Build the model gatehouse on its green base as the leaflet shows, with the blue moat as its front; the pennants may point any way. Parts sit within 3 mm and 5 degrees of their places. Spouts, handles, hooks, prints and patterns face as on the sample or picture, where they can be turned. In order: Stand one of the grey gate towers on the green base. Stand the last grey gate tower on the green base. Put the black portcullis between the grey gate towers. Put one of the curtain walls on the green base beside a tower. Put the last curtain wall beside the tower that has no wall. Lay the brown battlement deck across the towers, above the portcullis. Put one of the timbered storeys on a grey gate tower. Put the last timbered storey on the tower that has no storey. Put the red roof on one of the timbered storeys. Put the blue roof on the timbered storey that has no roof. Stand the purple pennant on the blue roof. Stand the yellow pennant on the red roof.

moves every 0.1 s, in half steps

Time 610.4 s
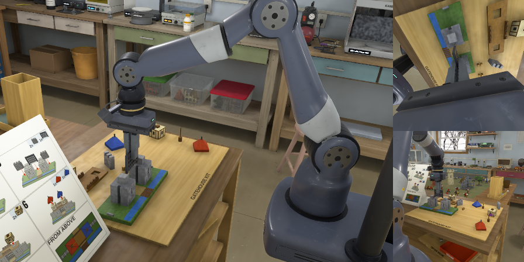C527 R468623456500600500404500529004e543526454

R502502501
hold
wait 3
R501498503
hold
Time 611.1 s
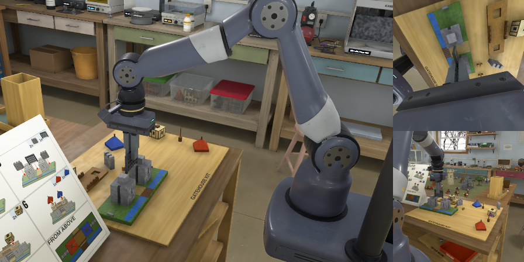C527 R467623456500600500404500529004e542527454

hold
hold
R503506499
R503512499499502502500
R504512500
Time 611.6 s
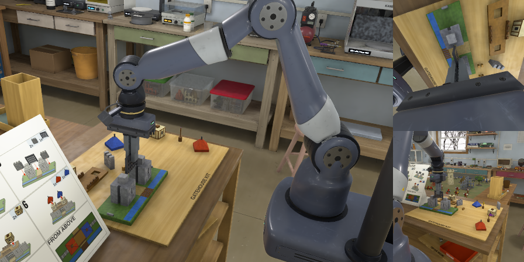C527 R467624456500600500405500530004e542527454

R503510502
R502510501
R502508501
R502506501
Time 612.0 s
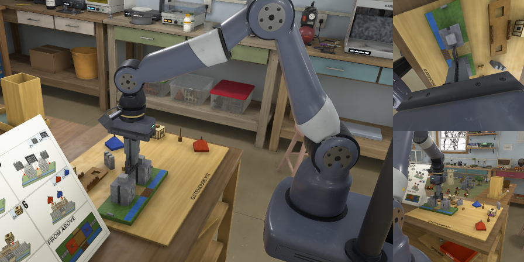C527 R467627456500600500405500530004e541527454

hold
hold
hold
R503504499
R503514499
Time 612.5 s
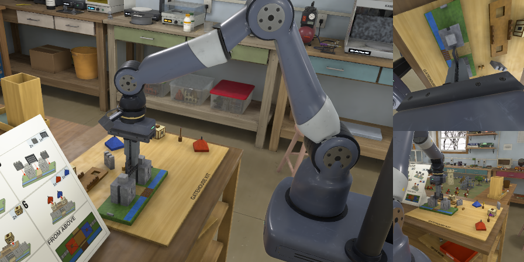C527 R468628456500600500405500530004e541528454

R503526499
R502532501
R502534501
R502532501
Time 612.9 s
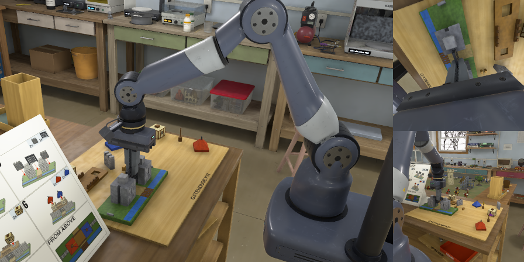C527 R467635456500600500405500530004e538530454

R502526501
R502518501
R502510501
R503504502
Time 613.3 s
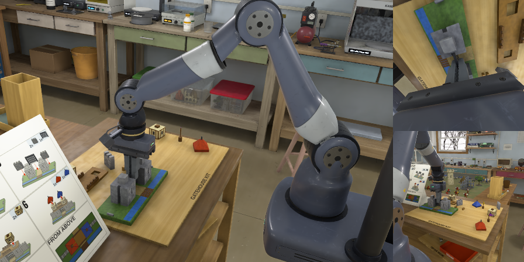C527 R467639456500600500405500530004e536531454

hold
R502500501
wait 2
R502500501500500500510
R502500501500500500509
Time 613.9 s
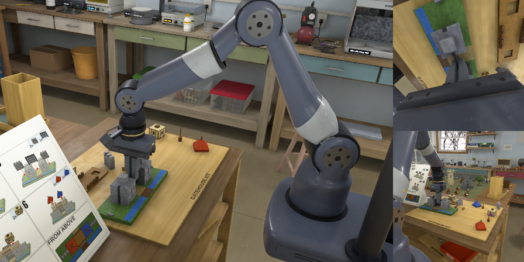C527 R468639456500600500405500530009e536531455

hold
hold
R503490499
R503474499
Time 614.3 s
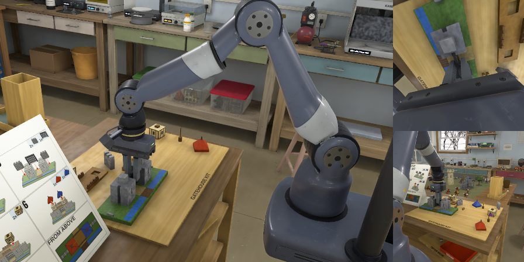C527 R467639456500600500405500530013e536531454

R501456503
R500440507500502500500
R497430527499508502518
R492432554499518502500
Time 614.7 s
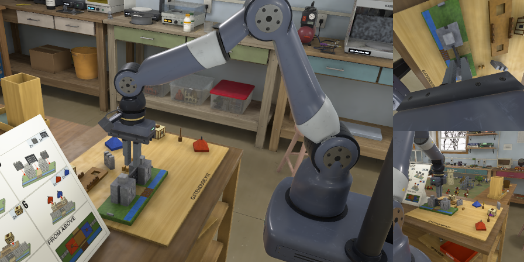C527 R467627458499600500405499532013e541528455

R487446577500526504500
R484464589499530506500
R483478598499532506500
R482488600499532506500
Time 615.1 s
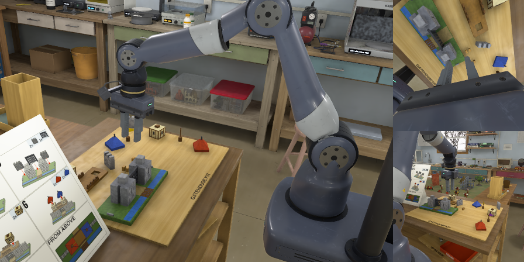C527 R463618477496600499415497552031e542527463

R482496600499534506500
R484502601497534505500
R482506600497534505500
R482508600499534506500
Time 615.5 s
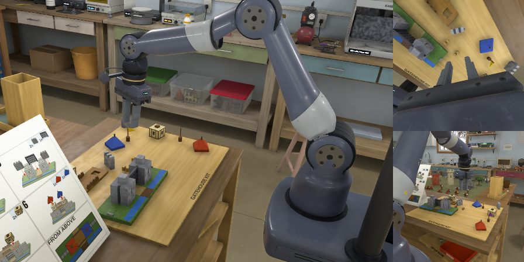C527 R459618498492600498431495572031e538532472

R482512600499532506500
R484514596496532507500
R483518598496534507500
R483520598496532507500
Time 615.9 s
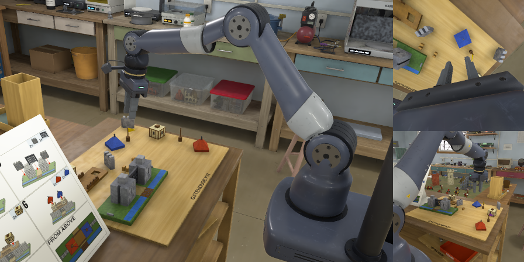C527 R455621517487599498448495585031e534540484

R483522595496530507500
R484526594496532507500
R485530592495532504500
R485534592495530504500
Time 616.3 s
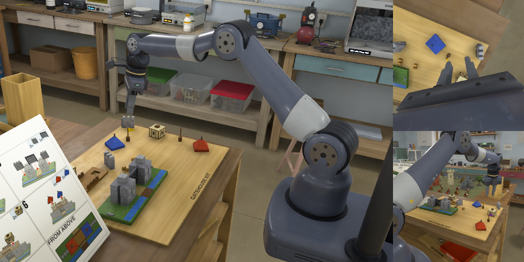C527 R450627540483598498473498596031e529554496

R488538580496526507500
R492536558497520505500
R494528536498512503500
R497522517499506502500
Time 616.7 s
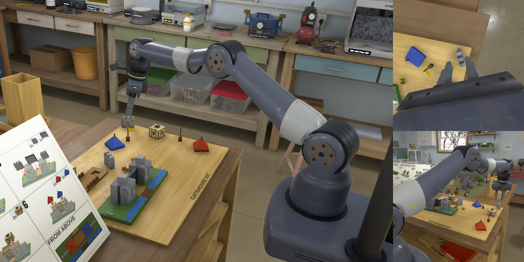C527 R447635554480598497488500599031e526568505

R499512506
R502506501
hold
hold
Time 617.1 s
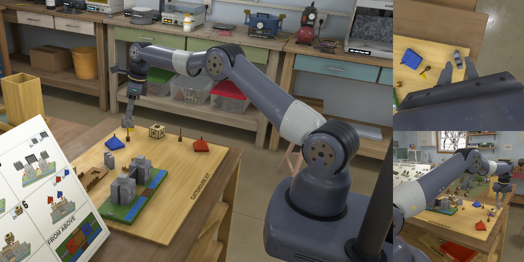C527 R447637555479598497489500599031e526569505

R501498498
R501506498
R502522497
R502532497
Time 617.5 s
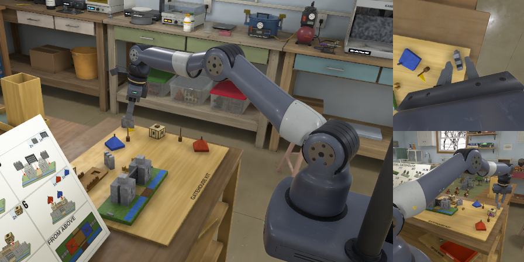C527 R447640555479598497489500599031e526570505

R502532497
R503522499500500500493
R503512499
R501506498500500500493
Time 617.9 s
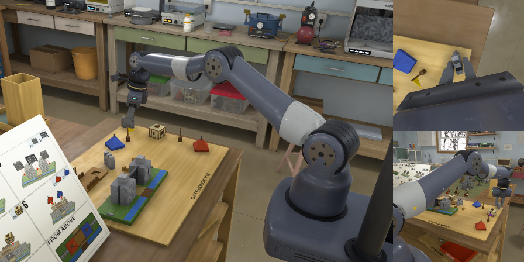C527 R447645555479598497489500599020e525571506

R501502498
R500498500500500500493
hold
R503498499500500500495
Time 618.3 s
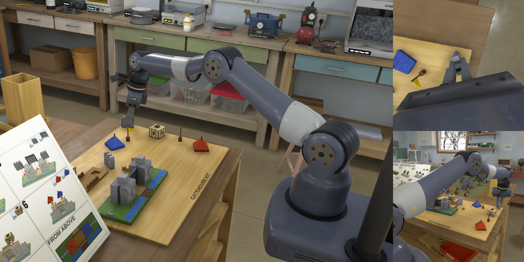C527 R447645555480598497489501599013e525572506

hold
R503498499502500501495
hold
R501498498500500500500
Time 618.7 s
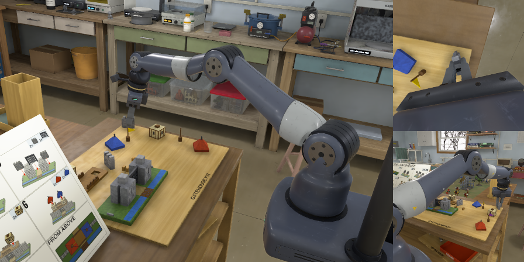C527 R447645555479598498489500599013e525571506

hold
hold
R503482495500498500500
R505466489500496500500
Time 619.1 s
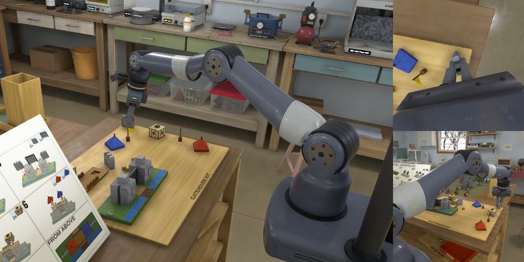C527 R447644554480598497489500599013e525571505

R510450473501488498500
R518444457501480498500
R523442437501472498500
R530448422499466497500
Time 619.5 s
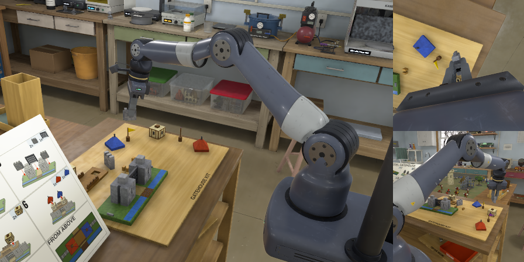C527 R451633545481598496475499597013e529558500

R530456415499464497500
R531462413499462497500
R531468413499462497500
R533472414499462497500
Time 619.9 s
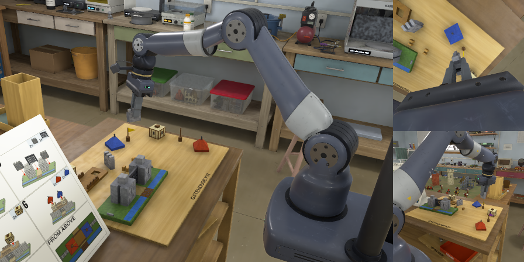C527 R457625527485598491449500586013e535543490

R531476418501462498500
R531480418500462500500
R530484415498462499500
R532486416498464499500
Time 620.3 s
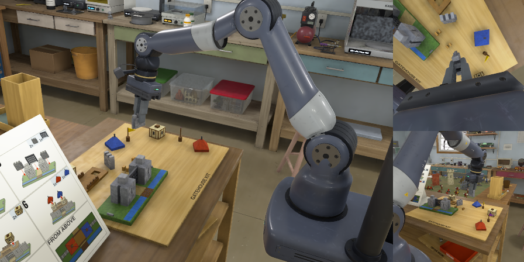C527 R465621506489599487424500565013e540533480

R532488416497464501500
R530492415497462501500
R530500415497462501500
R529506419494464501500
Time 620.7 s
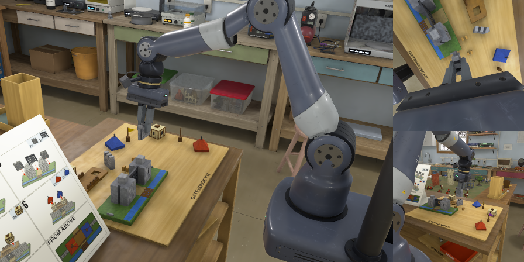C527 R471620488493598483409501542013e546527472

R524514435496472502500
R518522452497478501500
R512524474
R505520492500496500500
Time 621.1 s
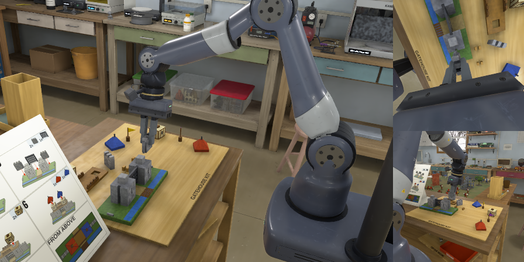C527 R474625479495598480404501529013e547526468

R503510499
hold
R502500501
hold
hold
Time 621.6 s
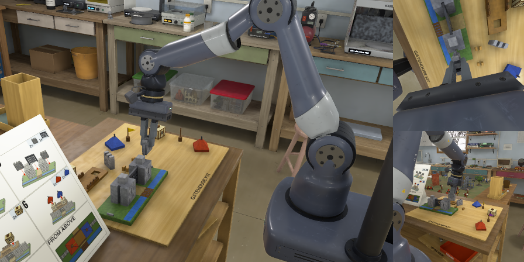C527 R474626479495598480404501529013e546526468

hold
R502504501499500502500
R501510498
R503512499499502502500
R503510499
